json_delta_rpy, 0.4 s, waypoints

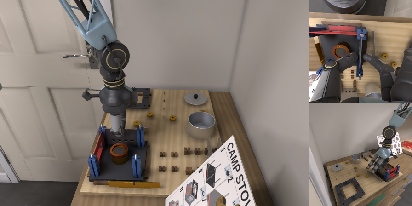R 566 119 108, 0 5 -100, 13 99 5, 16, tips 0 -21 176, 30 121 160, 0 18 178, -30 121 160. Base. Camera 646 -483 634, 5 81 -58, 100 -7 -2

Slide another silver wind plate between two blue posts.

{"arm": {"position": {"x": -0.2, "y": -0.2, "z": 6.5}, "thumb": {"thumb_x": 0.0, "thumb_y": -0.6, "thumb_z": -0.9}, "index": {"index_x": 0.0, "index_y": 2.7, "index_z": -2.8}, "middle": {"middle_x": 0.0, "middle_y": 0.0, "middle_z": 0.1}, "ring": {"ring_x": 0.0, "ring_y": 2.6, "ring_z": -2.2}}, "base": {"forward": -0.2, "left": 0.0, "turn_left": 0.0}}
